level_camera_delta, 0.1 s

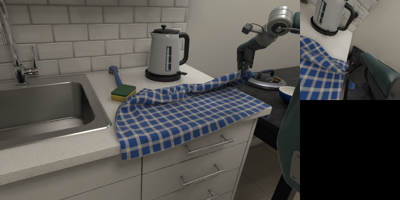R 378 250 812, -1 100 0, -24 -1 97, 0, tips 13 37 125, 20 50 125, 3 49 125, -13 47 122, -28 49 109. Camera 354, 2 44 90, 100 -3 0

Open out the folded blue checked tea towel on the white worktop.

R520520465499497500500t504523491i500489496m501495497r500500500
